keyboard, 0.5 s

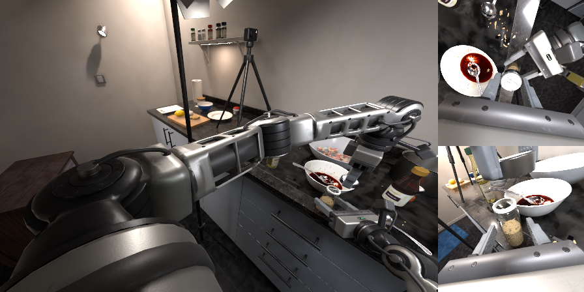R 371 422 319, -4 31 95, 100 0 5, 63. L 394 318 319, 0 100 0, -74 0 -68, 43. Base. Head 55 32. Camera 473, 0 53 85, 100 0 0

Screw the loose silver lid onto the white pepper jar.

R> a1 f1 w10 x14 L> d4 f1 s5 q35 x6
